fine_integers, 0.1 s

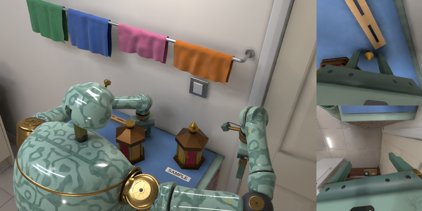R 410 -434 273, 0 -1 -100, 98 20 0, 110. L 568 95 26, 0 0 -100, 70 -71 0, 50. Base. Camera -446 -561 1119, 70 39 -60, 52 -86 4
41041,-43422,27350,19834,24296,-92,11000,56837,9485,2627,-29062,-11909,-36,4991,0,0,0

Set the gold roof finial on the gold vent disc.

41040,-43431,27344,19836,24296,-91,11000,56793,9515,2572,-29067,-11914,-49,4991,5,5,0
